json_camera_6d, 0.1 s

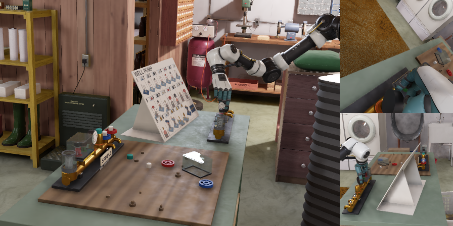R 237 -37 1922, -6 96 29, 24 29 -93, 36, tips 15 12 124, 15 81 126, 7 44 74, -10 40 66, -21 39 59. Base. Camera 1482, 4 -96 -28
{"arm": {"position": [0.237, -0.037, 1.922], "rotation": [0.970, -0.013, 0.243, 0.236, 0.293, -0.927], "gripper": 0.036, "thumb": [0.015, 0.012, 0.124], "index": [0.015, 0.081, 0.126], "middle": [0.007, 0.044, 0.074], "ring": [-0.010, 0.040, 0.066], "little": [-0.021, 0.039, 0.059]}, "base": [0.000, 0.000, 0.000]}

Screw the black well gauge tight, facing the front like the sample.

{"arm": {"position": [0.237, -0.037, 1.919], "rotation": [0.823, -0.125, 0.554, 0.566, 0.255, -0.784], "gripper": 0.035, "thumb": [0.015, 0.012, 0.124], "index": [0.015, 0.081, 0.126], "middle": [0.007, 0.044, 0.074], "ring": [-0.010, 0.040, 0.066], "little": [-0.021, 0.039, 0.059]}, "base": [0.000, 0.000, 0.000]}
